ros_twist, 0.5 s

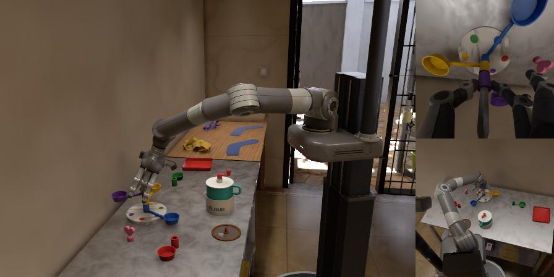R 787 -121 144, 37 -10 -93, 27 96 0, 20, tips 0 -24 176, 30 95 176, 0 20 178, -30 98 175. Base. Camera 708 1321 802, -13 -94 -30, -99 15 -2

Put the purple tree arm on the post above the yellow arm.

twist: {linear: {x: 0.000, y: 0.001, z: -0.011}, angular: {x: 0.00, y: 0.00, z: 0.00}}
gripper: {position: 0.023}
thumb: {thumb_x: 0.000, thumb_y: -0.034, thumb_z: 0.010}
index: {index_x: 0.000, index_y: 0.000, index_z: 0.000}
middle: {middle_x: 0.000, middle_y: 0.048, middle_z: 0.018}
ring: {ring_x: 0.000, ring_y: 0.000, ring_z: 0.000}
cmd_vel: {linear: {x: 0.000, y: 0.000}, angular: {z: 0.000}}
